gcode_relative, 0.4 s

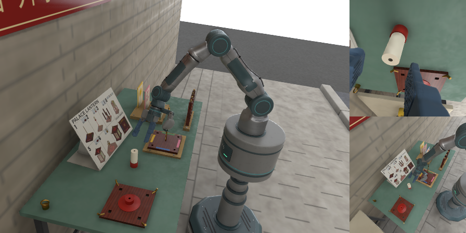R 637 5 156, 34 39 -85, -76 65 0, 58. Base. Camera 847 1110 985, -26 -82 -51, -96 24 11

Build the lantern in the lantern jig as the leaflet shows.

G91 G1 X2.8 Y3.5 Z-5.0 A0.7 B-0.6 C0.5 S57.6
